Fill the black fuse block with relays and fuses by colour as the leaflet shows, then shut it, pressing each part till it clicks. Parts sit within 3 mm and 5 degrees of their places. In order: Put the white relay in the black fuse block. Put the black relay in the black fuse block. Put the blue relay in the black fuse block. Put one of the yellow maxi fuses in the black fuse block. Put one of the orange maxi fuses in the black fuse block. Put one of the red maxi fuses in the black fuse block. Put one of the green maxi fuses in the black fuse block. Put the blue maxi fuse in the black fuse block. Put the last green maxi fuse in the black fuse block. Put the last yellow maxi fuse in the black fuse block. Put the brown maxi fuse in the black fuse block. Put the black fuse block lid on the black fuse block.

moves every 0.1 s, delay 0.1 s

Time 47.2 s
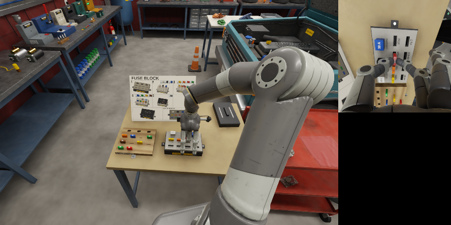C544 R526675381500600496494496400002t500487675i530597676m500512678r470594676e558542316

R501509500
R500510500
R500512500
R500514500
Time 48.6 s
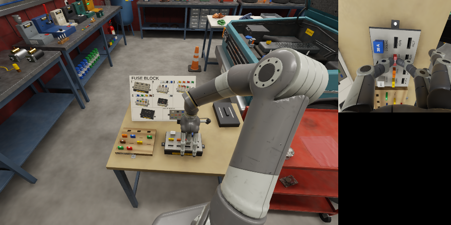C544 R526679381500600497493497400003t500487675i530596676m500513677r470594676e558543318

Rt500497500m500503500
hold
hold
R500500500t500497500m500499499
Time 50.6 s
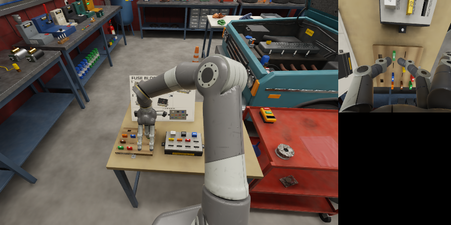C544 R471679391500600497493497400014t500480676i530622659m500518678r470624657e532556337

R500518500
R501509500
R501503500501500500500
hold
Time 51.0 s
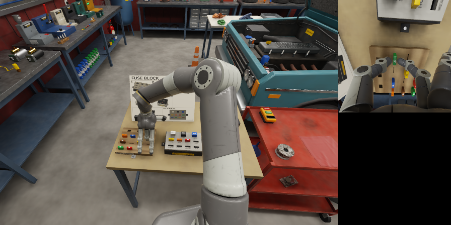C544 R471684392500600498493498400014t500480676i530622660m500518678r470624657e531558339

hold
Rt500504500i500503497m500496500
Rm500495500
Rt500504500m500495500
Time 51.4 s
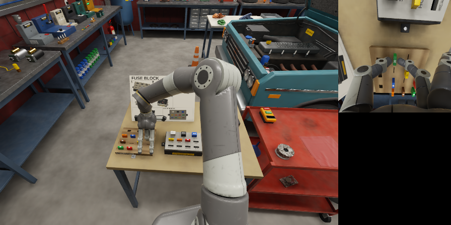C544 R471684392500600498493498400009t500482676i530621660m500515678r470624657e531558339

Rt500504500m500495500
Rt500501500m500498499
Rt500507497i500502498m500487494r500498501
Rt500515493i500498501m500475487r500495504
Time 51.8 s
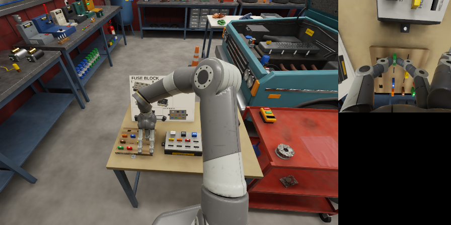C544 R471684392500600498493498400006t500484676i530621660m500513678r470624657e531558339

Rt500521489i500494504m500467481r500493506
R500498500i500493505r500492506
R500491500t500521490i500495503m500468482r500492506
R500481500i500499501r500492506
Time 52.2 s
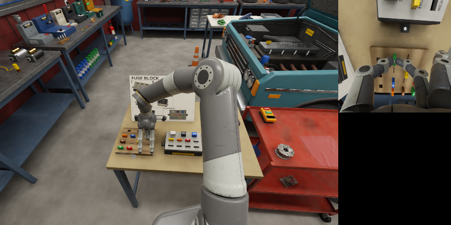C544 R471683391500600498493498400002t500486675i530609670m500511677r470616664e531557339

R504469499i500501499r500492505
R511462498r500492505
R527469495i500501499r500492505e521482480
R543482493i500496502r500492505e527483479
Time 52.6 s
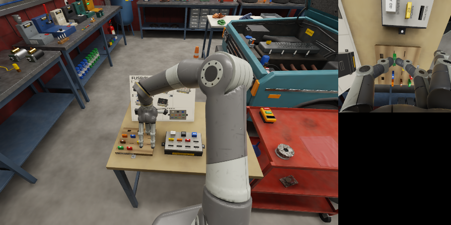C544 R475670391500600499494499400002t500486675i530608670m500511677r470606671e533551333

R553493492
R554498491499500500500i500495503r500496502
R553500491i500495503
R554500492499500500500
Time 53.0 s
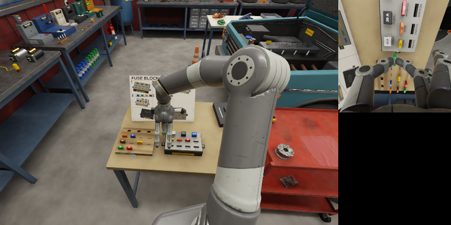C544 R497667387500600498494498400002t500486675i530603673m500511677r470599675e545544323

R554500491r500498500
R553500491499500500500
R552500491r500497501
R550500492499500499500
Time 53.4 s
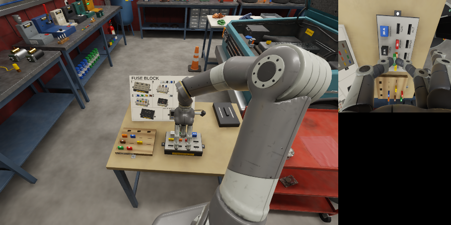C544 R521667383499600497494497400002t500486675i530600674m500511677r470597675e554540314

R540503493
R528507495
R516512498
R508515499
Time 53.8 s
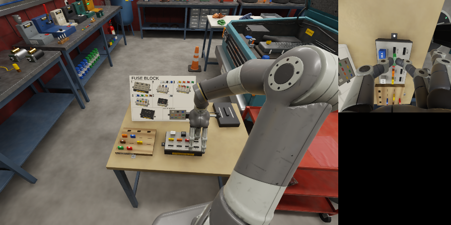C544 R537670380500600497494497400002t500486675i530600674m500511677r470595676e561539309

R503510499
hold
hold
hold
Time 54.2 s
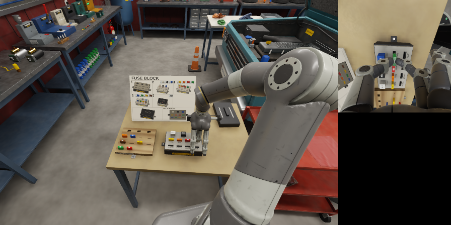C544 R538672380500600497494497400002t500486675i530600674m500511677r470595676e561540310

R500503501
R500506500
R499507500
R500507500
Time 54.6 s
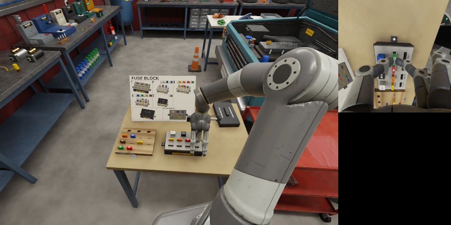C544 R538674380500600497494497400002t500486675i530600674m500511677r470595676e562541311

R500507500
R500507500
R500508500
R500510500
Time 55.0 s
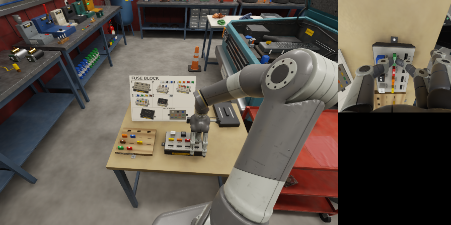C544 R538677380500600497494497400002t500486675i530600674m500511677r470595676e562542313

R500512500
R499514500
R500512500
hold
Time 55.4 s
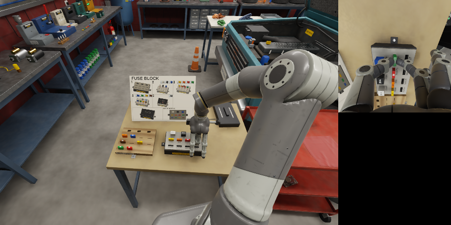C544 R538679381500600498494498400002t500487674i530600674m500512677r470595676e562543315

R500505501
R500501501
R500501501
hold
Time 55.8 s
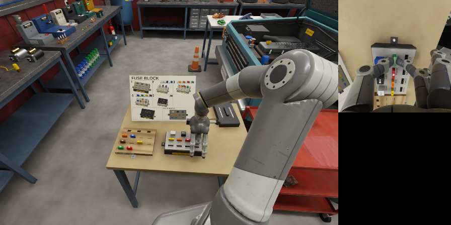C544 R538679380500600497494497400002t500487674i530600674m500512677r470595676e562543314

hold
Rt500510496m500483493
Rt500500499m500499500
Rt500498500m500501500
Rt500497500m500502500
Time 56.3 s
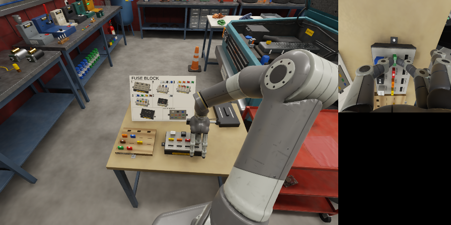C544 R538679380500600497494497400004t500486674i530600674m500514678r470595676e562543314

Rt500497500
hold
Rt500496501
hold
R500495501t500495501
R500483501
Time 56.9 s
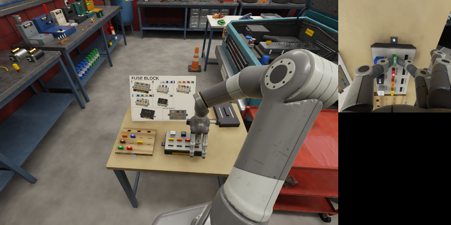C544 R538679380500600497494497400006t500486673i530600674m500515678r470595676e562543314

R492477502t500496501
R478482503t500499501i500509494m500502500r500511494
R464491506t500499501i500514491r500519489
R452497507i500519487m500502500r500520488
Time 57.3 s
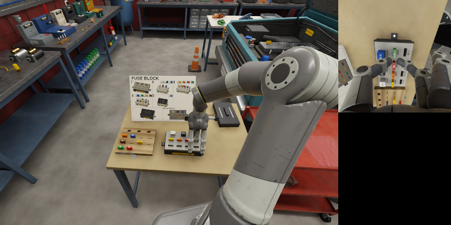C544 R533671381500600497493497400011t500481675i530602674m500515678r470597675e559540311

R446500507t500499501i500515489r500518488
R444500507i500510492m500501500r500511492
R445501508i500506495r500507494
R445501508
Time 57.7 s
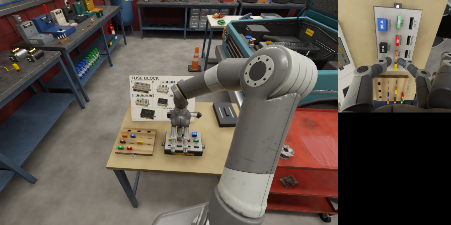C544 R508671384500600496493496400014t500480676i530622659m500517678r470622659e549543321

R445501507501500501500r500504496
R445500507
R445500507r500505496
R444501508r500505496
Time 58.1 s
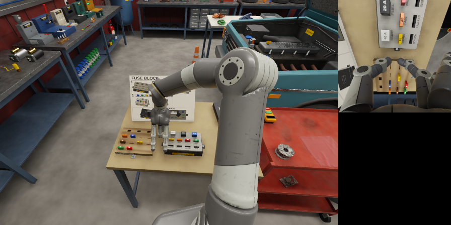C544 R483671388500600497493497400014t500480676i530624657m500518678r470621660e537549330

R445501508501500500500
R445501508r500501499
R448503507
R453506506
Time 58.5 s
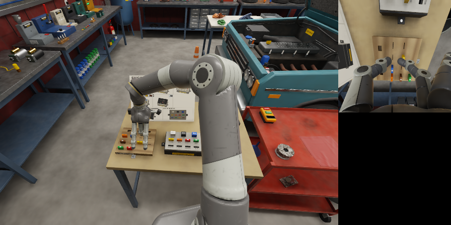C544 R462671391500600497493497400014t500480676i530624657m500518678r470624658e527554336

R465514504
R482524503
R494527502
R499522500
